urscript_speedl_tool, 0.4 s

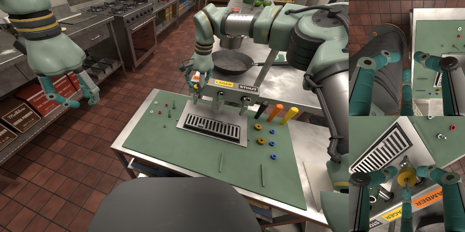R 101 368 500, 0 100 0, -5 0 100, 38, tips 0 -27 147, 23 13 146, -24 13 146. L -228 237 270, 0 100 0, -17 0 99, 28, tips 0 22 147, 19 -11 146, -19 -11 146. Base. Head 0 48. Camera 1384, 0 75 67, 100 0 0

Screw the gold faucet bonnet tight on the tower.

speedl(in_tool([0.000, 0.000, -0.001, 0.00, 0.00, 1.17]), a=5) # right
rq_move(203) # right
set_thumb([0.000, 0.011, 0.000]) # right
set_index([-0.008, -0.004, 0.000]) # right
set_middle([0.010, -0.006, 0.000]) # right
speedl(in_tool([0.000, 0.000, 0.000, 0.00, 0.00, 0.00]), a=5) # left
rq_move(206) # left
set_thumb([0.000, 0.000, 0.000]) # left
set_index([0.000, 0.000, 0.000]) # left
set_middle([0.000, 0.000, 0.000]) # left
set_base([0.000, 0.000, 0.000])
set_head([0.00, 0.00])
